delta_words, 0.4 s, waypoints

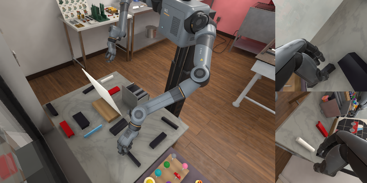R -202 695 1089, -57 82 -7, 44 23 -87, 27, tips 17 25 123, 26 69 125, 6 69 125, -13 40 67. L -11 808 398, 15 98 -16, 73 0 68, 28, tips 17 -25 123, 26 -69 125, 6 -69 124, -13 -40 67. Base. Camera 854, 4 69 72, 100 -6 0

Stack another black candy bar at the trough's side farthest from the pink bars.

R up 1 away 1 tipaway 0 close 1t500500500i500500500m500500500r500500499 L down 25 near 1 tipleft 1 close 11t500495500i499507500m500504500r500500500 B499500500
